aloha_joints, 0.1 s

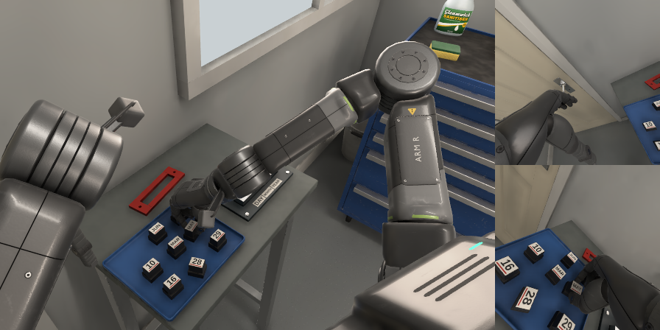R joints -17 126 19 127 69 -43 74, 464 -291 37, 0 0 -100, 100 -2 0, 7, tips 15 31 124, 15 62 125, 6 44 73, -10 40 65, -21 39 58. L joints 123 6 -72 79 74 -103 69, 518 -48 268, 0 0 -100, -100 0 0, 96, tips 15 12 123, 21 -106 124, 4 -106 125, -13 -107 122, -28 -104 102. Torso joints 189. Camera 211 113 662, 24 -69 -68, -92 -38 6
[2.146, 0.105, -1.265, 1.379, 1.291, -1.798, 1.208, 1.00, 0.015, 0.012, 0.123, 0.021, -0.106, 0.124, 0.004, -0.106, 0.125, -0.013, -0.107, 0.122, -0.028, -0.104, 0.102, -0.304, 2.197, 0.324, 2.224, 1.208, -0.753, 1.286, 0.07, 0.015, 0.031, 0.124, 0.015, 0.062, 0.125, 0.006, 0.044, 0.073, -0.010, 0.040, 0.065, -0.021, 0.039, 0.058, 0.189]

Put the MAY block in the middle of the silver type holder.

[2.147, 0.106, -1.265, 1.380, 1.291, -1.798, 1.208, 1.00, 0.015, 0.012, 0.123, 0.021, -0.106, 0.124, 0.004, -0.106, 0.125, -0.013, -0.107, 0.122, -0.028, -0.104, 0.102, -0.257, 2.202, 0.321, 2.218, 1.276, -0.762, 1.235, 0.00, 0.015, 0.039, 0.123, 0.016, 0.056, 0.124, 0.006, 0.044, 0.070, -0.010, 0.040, 0.062, -0.020, 0.039, 0.057, 0.189]
